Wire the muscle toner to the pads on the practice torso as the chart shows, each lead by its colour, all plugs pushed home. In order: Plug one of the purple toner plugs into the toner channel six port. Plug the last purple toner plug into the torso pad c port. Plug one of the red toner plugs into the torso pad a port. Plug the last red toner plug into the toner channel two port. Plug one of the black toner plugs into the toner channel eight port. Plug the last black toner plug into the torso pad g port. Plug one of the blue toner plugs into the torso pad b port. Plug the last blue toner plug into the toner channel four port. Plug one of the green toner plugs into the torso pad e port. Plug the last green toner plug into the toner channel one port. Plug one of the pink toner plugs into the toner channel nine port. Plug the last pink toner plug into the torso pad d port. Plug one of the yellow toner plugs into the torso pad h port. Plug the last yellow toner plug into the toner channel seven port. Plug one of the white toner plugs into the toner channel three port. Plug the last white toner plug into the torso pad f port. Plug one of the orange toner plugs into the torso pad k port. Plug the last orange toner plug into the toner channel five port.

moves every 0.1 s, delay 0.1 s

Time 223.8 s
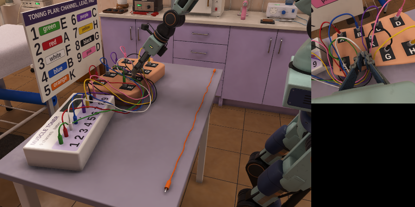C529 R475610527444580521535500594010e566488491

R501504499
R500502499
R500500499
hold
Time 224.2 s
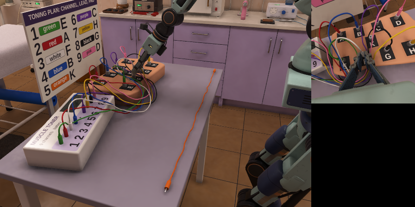C529 R475610527446582521535500594010e566488491

hold
R500500499500500500510
R500500499500500500508
hold
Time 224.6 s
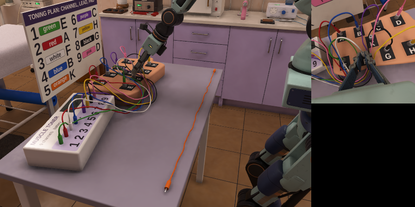C529 R475610527446582520535500594018e566488491

hold
hold
hold
R505492498
R511483497499499499521
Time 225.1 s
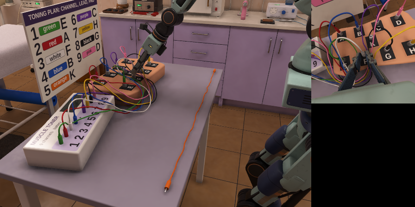C529 R475610527446582520535500594019e566487491

R516474499498496497500
R519472504498493494500
R521472508497490491500
R523475510497488488500
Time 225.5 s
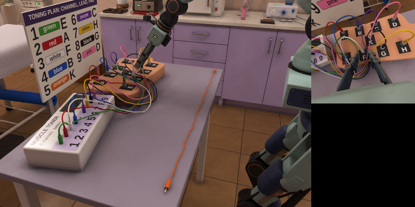C529 R481600527449585516530500595040e575480492

R525479513497487487500
R526484514497487487500
R528488516498486486500
R529491517499486486500
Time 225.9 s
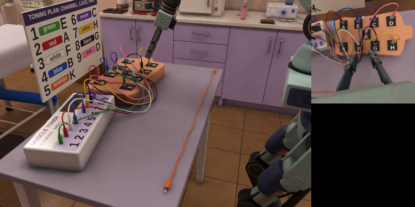C529 R492591532463593505512500599040e583478497

R530495517500486486500
R531496517500486486500
R530498517501486486500
R531499517502486486500
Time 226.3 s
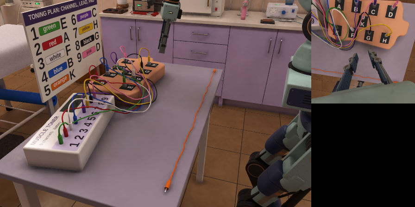C529 R505588539483598499491500600040e584479501

R531499516503486486500
R531499516504486486500
R530502515504486487500
R529504514505486487500
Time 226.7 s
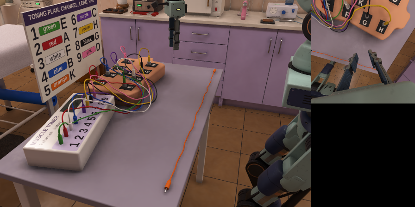C529 R518587546503600501470500595040e583481503

R529506513506486487500
R527508513506486487500
R527510513507486488500
R527513512508486488500
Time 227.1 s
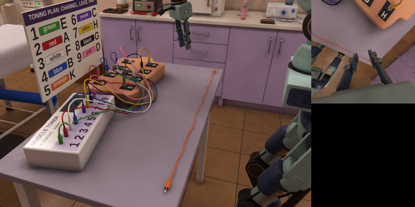C529 R530590552520597511451500587040e581482502

R525514510508486489500
R524517510508486489500
R524520510510486490500
R524522509510486490500
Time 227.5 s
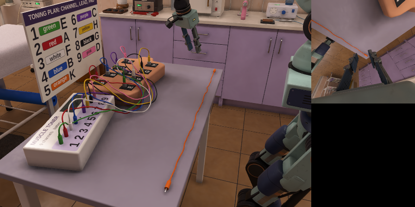C529 R542596557532591528434500575040e578482499

R524523508510486491500
R524524509511486491500
R524525509512486492500
R524525508512486493500
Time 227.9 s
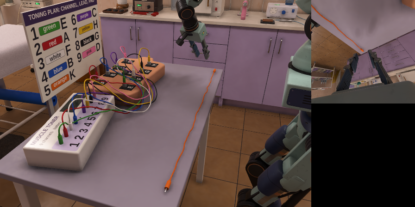C529 R552606561536580548420500560040e573484495

R524525507512486494500
R523525507512487494500e473523489
R520525506510489495500
R517524505508490497500
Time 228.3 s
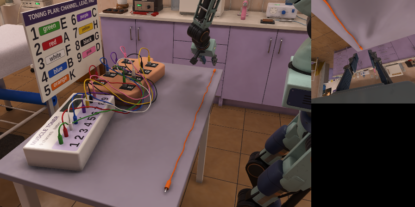C529 R562617564532566568409500542040e562491490

R512517503506493498500
R507511502504496499500
R503506501
R502502501501500500500
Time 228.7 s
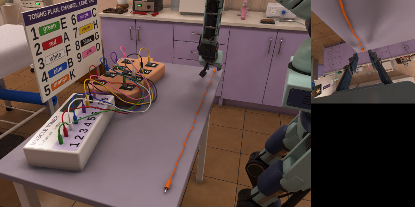C529 R568625566526558577405500532040e555500488

hold
R500500500
hold
hold
R504504512500500500479
